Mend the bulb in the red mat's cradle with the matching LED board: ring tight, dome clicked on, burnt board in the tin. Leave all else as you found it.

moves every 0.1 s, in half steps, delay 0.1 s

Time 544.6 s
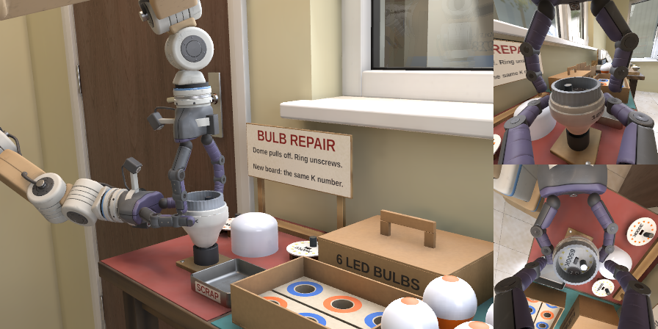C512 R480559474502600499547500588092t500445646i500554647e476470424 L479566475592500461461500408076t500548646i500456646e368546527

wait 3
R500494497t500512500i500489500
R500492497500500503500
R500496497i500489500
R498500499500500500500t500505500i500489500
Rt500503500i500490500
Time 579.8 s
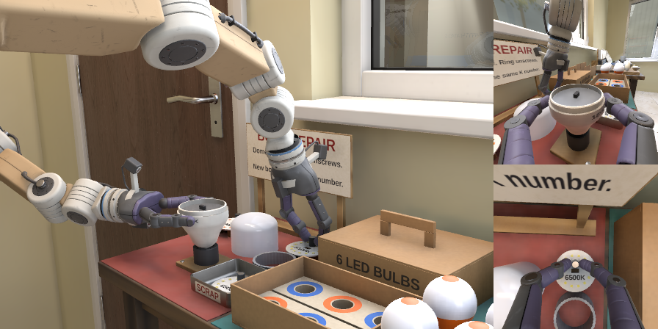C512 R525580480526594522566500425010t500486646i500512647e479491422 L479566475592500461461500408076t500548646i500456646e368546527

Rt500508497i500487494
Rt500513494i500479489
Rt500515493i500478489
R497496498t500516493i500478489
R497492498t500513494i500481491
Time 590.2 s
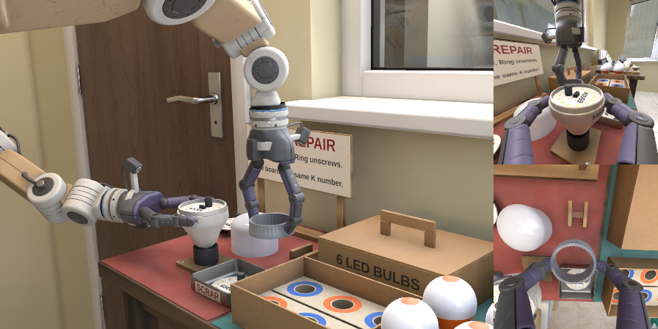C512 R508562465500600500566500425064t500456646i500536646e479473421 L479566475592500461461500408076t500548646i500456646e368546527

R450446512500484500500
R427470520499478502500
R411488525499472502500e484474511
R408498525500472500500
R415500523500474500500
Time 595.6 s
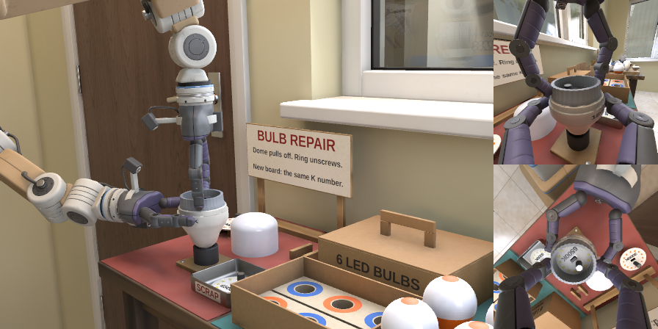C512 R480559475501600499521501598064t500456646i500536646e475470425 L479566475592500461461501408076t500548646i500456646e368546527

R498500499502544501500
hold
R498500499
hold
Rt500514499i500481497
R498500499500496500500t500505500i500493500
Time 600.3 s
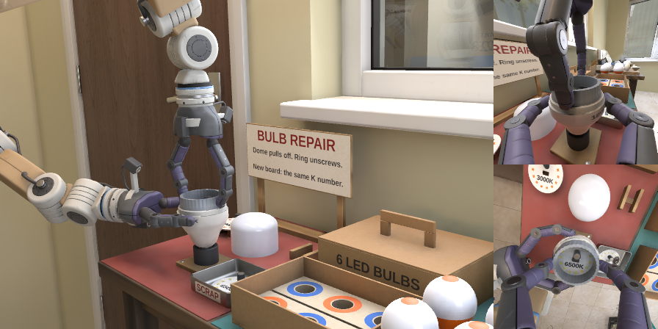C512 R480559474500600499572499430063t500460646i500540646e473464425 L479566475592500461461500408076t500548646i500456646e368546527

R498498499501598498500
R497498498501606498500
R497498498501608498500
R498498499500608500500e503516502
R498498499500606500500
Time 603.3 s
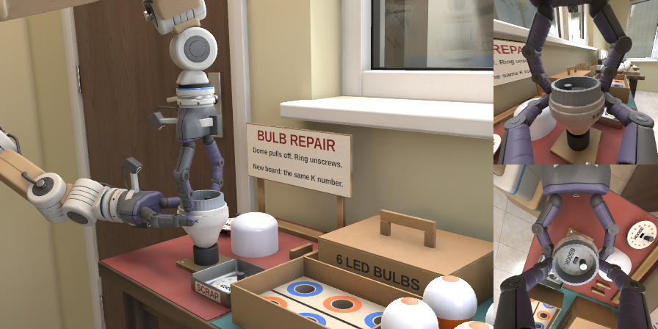C512 R480559474500600499542501591068t500458646i500542647e476471424 L479566475592500462462500408076t500548646i500456646e368546527

R498496499500468500500t500492500i500508500
R498498499500442500500
R497498498500420500500t500496500i500504500
R497498498502404501500i500501500e490476503
R498496499500400500500t500501500
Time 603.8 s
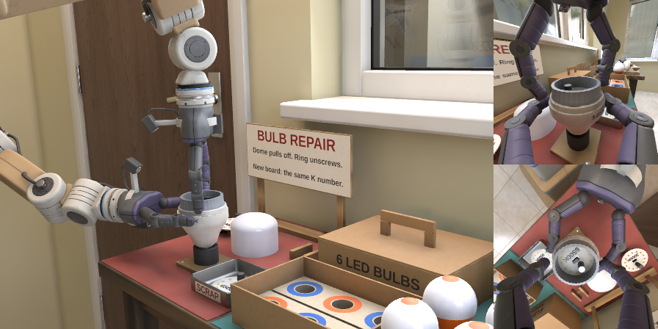C512 R480560474500600499485501599082t500451646i500549647e475467424 L479566475592500461461500408076t500548646i500456646e368546527

R498496499499396502500i500499500
R497496498499396502500
R497498498500398500500
R498498499500398500500e495494504
R498498499499398502500e499506504
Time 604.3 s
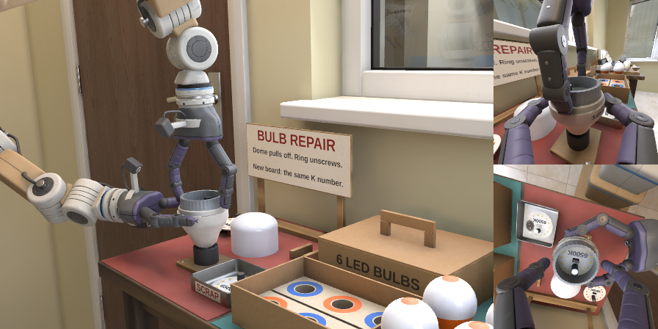C512 R480559474501600499410501543080t500451646i500548647e472463425 L479566475592500461461500408076t500548646i500456646e368546527

R498498499499400502500
R498496499500398500500e499502502
R497496498500396500500e503506500
R497498498499398502500
R498498499499396502500e498502503
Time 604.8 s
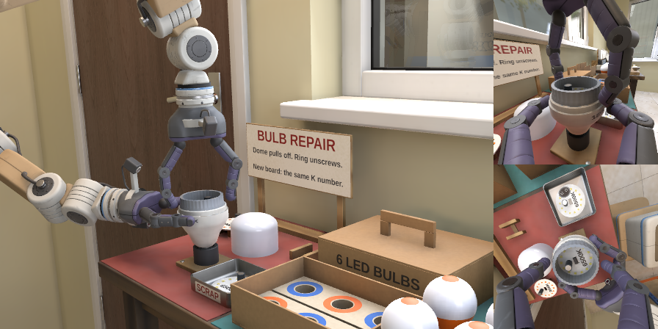C512 R480559474500600499413499451080t500451646i500548647e472462426 L479566475592500461461500408076t500548646i500456646e368546527

R498496499500398500500
R498496499500398500500e502506501
R498496499500398500500
R498498499499398502500e502506501
R497498498499398502500
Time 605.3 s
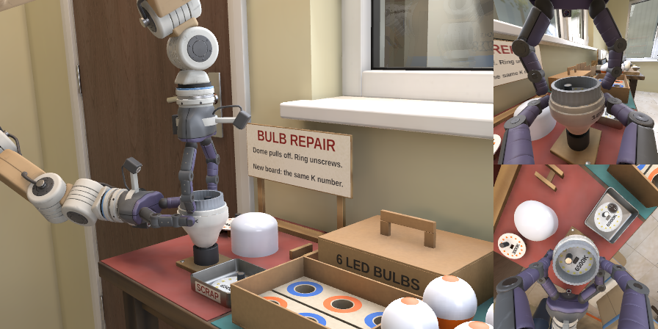C512 R480559474500600499490499400080t500451646i500548647e472463426 L479566475592500461461500408076t500548646i500456646e368546527

R497498498500398500500e502504501
R498498499500400500500
R500498497499414502500e501504498
R498496499500432500500
R498496499502460501500
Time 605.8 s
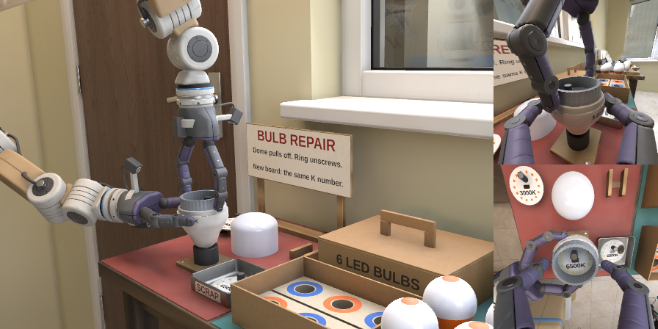C512 R480559474500600499568499426080t500451646i500548647e472462425 L479566475592500461461500408076t500548646i500456646e368546527

hold
R497498498500498500500
hold
Rt500505500i500494500
R498498499500506500500t500511500i500488500
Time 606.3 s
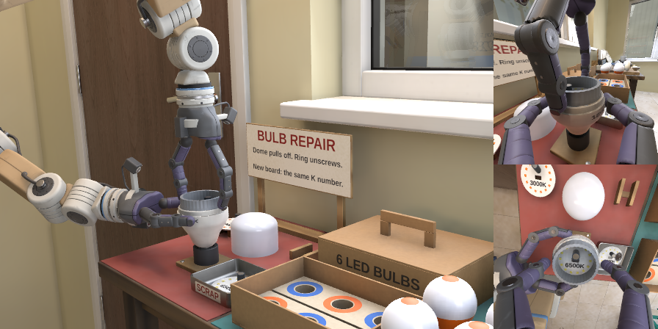C512 R480559474500600499572499431079t500452646i500547647e472462425 L479566475592500461461500408076t500548646i500456646e368546527

R498498499500512500500i500488500
Rt500509500i500495500
R498496499500504500500t500505500i500492499
R498496499500504500500t500517497i500473494
R498498499501508498500t500529493i500456486
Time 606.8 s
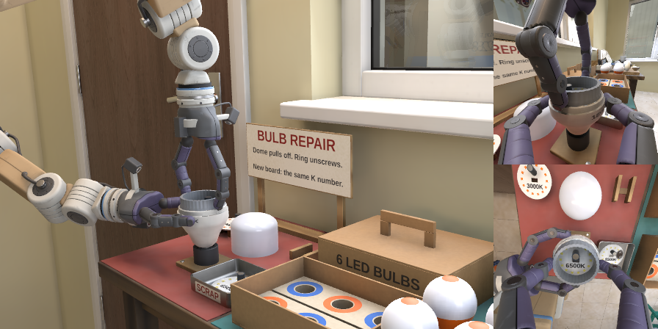C512 R480559474500600499568499426065t500459646i500540647e472462425 L479566475592500461461500408076t500548646i500456646e368546527

R498498499501532498500t500533491i500452483
R497496498500562500500t500534490i500451482
R498498499500586500500
R498498499500600500500
R497498498501604498500
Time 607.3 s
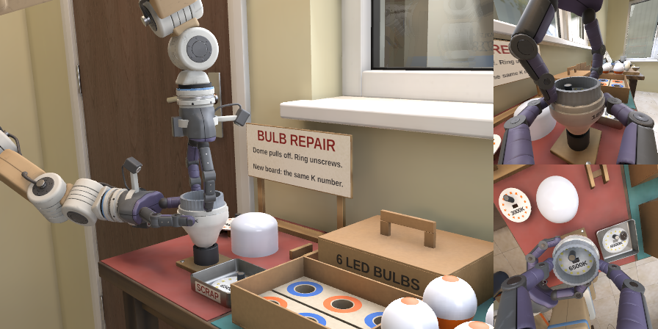C512 R480560474500600499513499401062t500461646i500539646e474466424 L479566475592500461461500408076t500548646i500456646e368546527

R497496498500606497500
R497498498500608500500
R498498499500606500500e501514506
R498498499500606500500
R497496498501608498500e496498505
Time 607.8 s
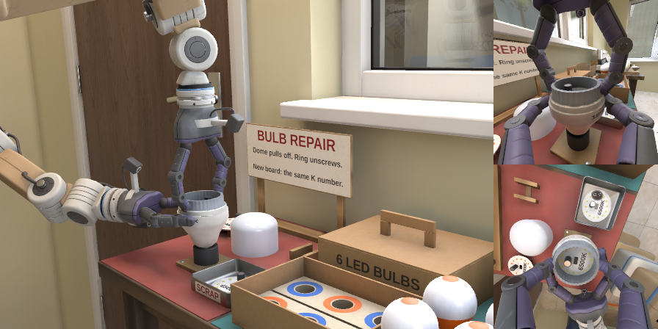C512 R480560474500600499424499435062t500461646i500539646e476471424 L479566475592500461461500408076t500548646i500456646e368546527

R497498498501608498500
R497498498500608500500e496500505
R498498499500608500500e495498506
R498496499500606500500
R498498499500606500500e499502502
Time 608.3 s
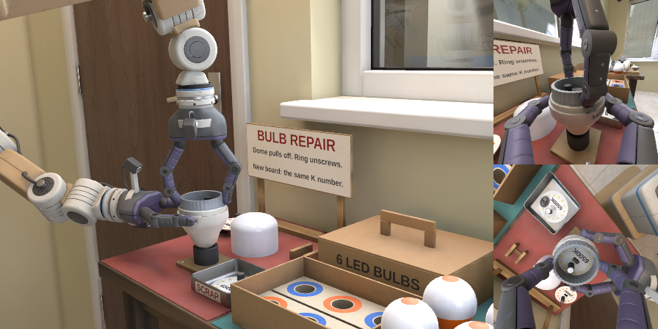C512 R480559474500600499404500529062t500461646i500539646e476471424 L479566475592500461461500408076t500548646i500456646e368546527

R498498499500606500500
R497496498501606498500e498500503
R497498498501606498500e496496505
R498498499500606500500
R498498499500604500500e497506508
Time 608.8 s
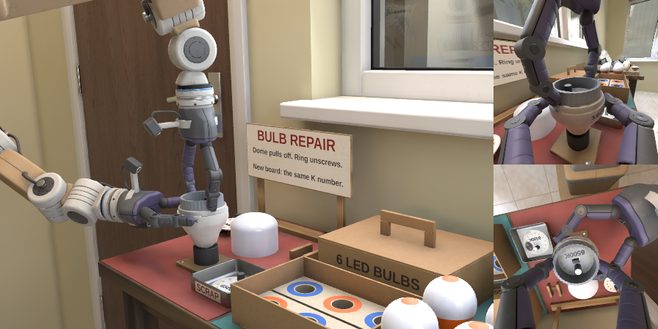C512 R480560474500600499472501596062t500461646i500539646e476471424 L479566475592500461461500408076t500548646i500456646e368546527

R498498499501592498500
R498498499501576498500e498500503
R500498497500544500500
hold
hold
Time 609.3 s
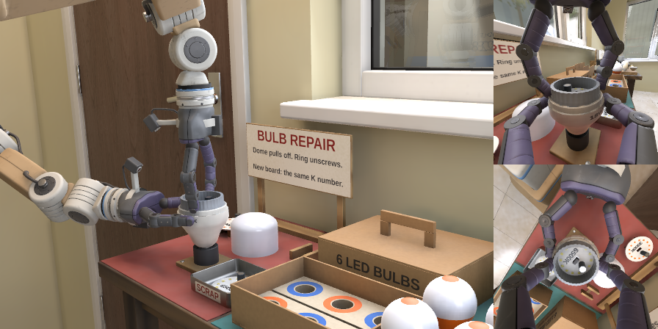C512 R480560474500600499523501597062t500461646i500539646e476470424 L479566475591500459459500409076t500547646i500455647e368545528

R498498499500500500500t500526494i500462489
R498498499500494500500t500509499i500486499
R498498499498494499500t500499500i500501500
R497496498498494499500t500497500i500503500
R497492498500478500500t500495500i500505500
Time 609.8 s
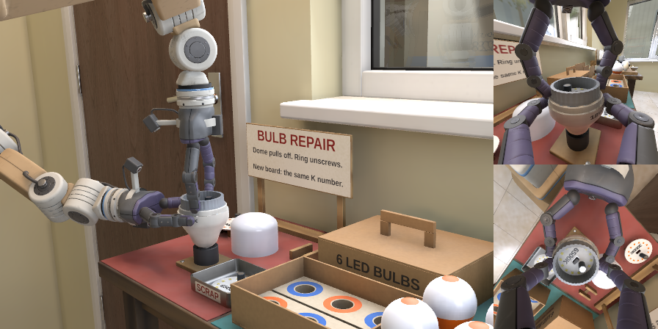C512 R480560474500600499517501599067t500458646i500542647e476470424 L479566475592500460460500408076t500547646i500455647e368546527

R498486499500454500500t500483500i500516500 L498496499500498500500
R498478499500426500500t500476500i500528499
R497474498500404500500i500521499e487466500
R497470498502392501500i500511499e484460501
R498470499500388500500t500497500i500501500
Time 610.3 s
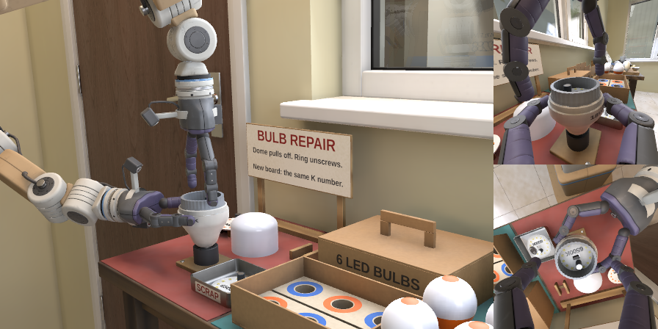C512 R480555474500600500448500585116t500434646i500566646e474462423 L479566475592500461461500408076t500547646i500455647e368546527

R506478505501388498500
R513486512501390496500
R519492517502392494500e488498516 L498498499
R524496521502392491500e495510514
R524498521500388490500e498516513
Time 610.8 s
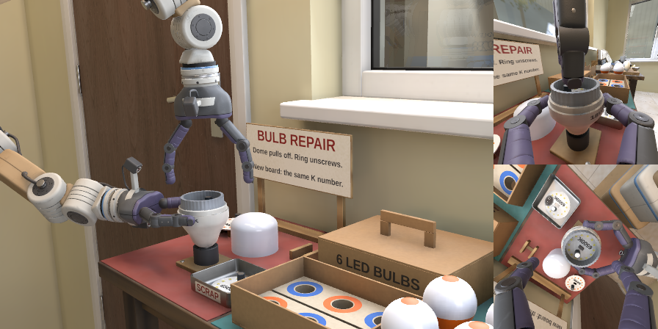C512 R485551478503600503400504499116t500434646i500566647e470458425 L479566475592500461461500408076t500547646i500455647e368546527

R524498521501388488500e499518514
R524498521500390487500e499516512
R526498522498390486500e496518515
R524498521497390485500e496518515
R524498521495390484500e496518515
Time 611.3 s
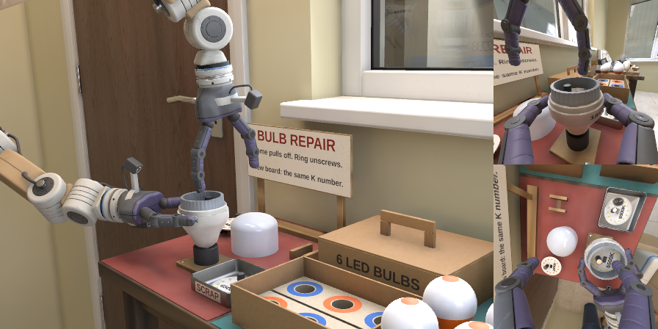C512 R492552484509599508451511413116t500434646i500566647e470462428 L479566475592500461461500408076t500547646i500455647e368546527

R526496522493390482500e493516515
R524498521492392481500e493518515
R523508520492394481500e496526515
R519522517493404482500e502538514
R512546511492428487500e505550514
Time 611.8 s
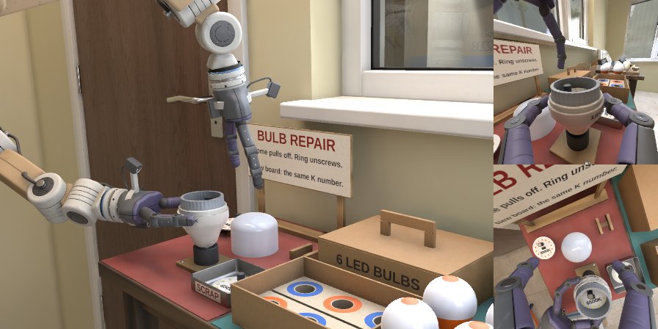C512 R499554490515598513547504412116t500434646i500566647e469468432 L479566475592500461461500408076t500547646i500455647e368546527

R503562502496460492500
R498562499498478496500
R498548496500488497500e501544506
R497526498500494497500 Le503500500
hold
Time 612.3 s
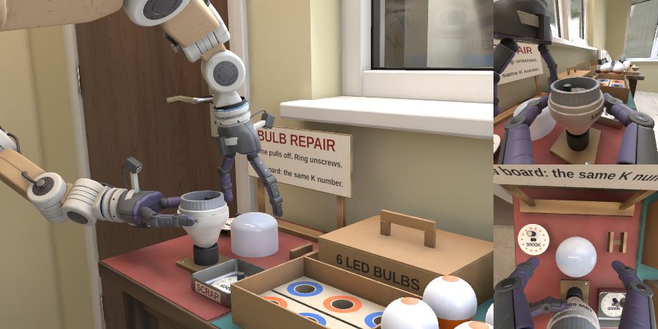C512 R500568491516598514566500425116t500434646i500566647e470478433 L479566475592500461461500408076t500547646i500455647e368545527

hold
R497494498500500500500
hold
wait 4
R500514497t500505500i500495500
R500530497
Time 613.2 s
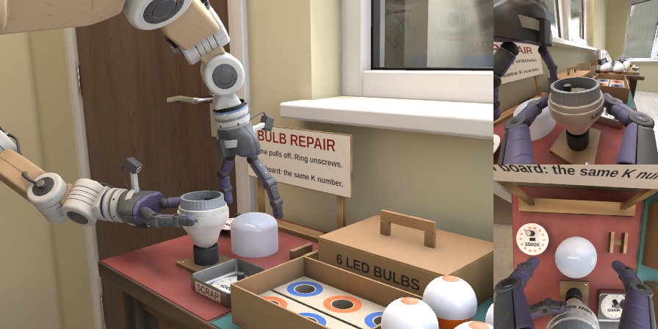C512 R500568491516598513566500425116t500434646i500566647e470480433 L479566475592500461461500408076t500547646i500455647e368546527

R498540499i500495500
R498544499t500502500i500496500
R500540497t500502500i500497500
R498530499t500498500i500499500
R498516499t500507501i500486501
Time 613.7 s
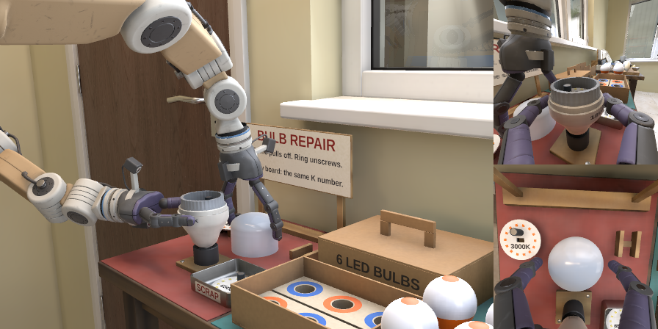C512 R500580491516598513566500425103t500440646i500559647e469488436 L479566475592500461461500408076t500547646i500455647e368546527

Rt500502500i500499500
Rt500512501i500482501
Rt500498499i500506499
hold
hold
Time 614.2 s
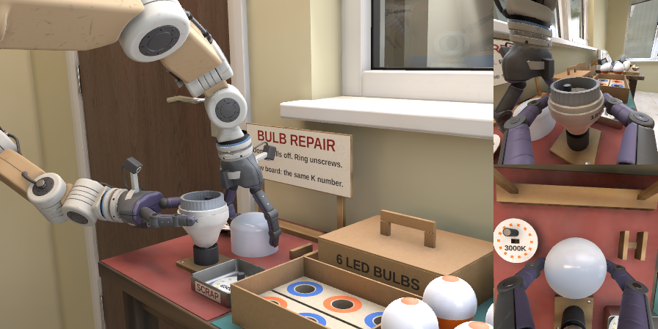C512 R500581491516598513566500425089t500445647i500550648e468489436 L479566475592500461461500408076t500547646i500455647e368546527

R498500496t500504500i500496500
R498502496t500514500i500488500
Rt500514500
Rt500510500i500489500
R497496498t500495500i500498500
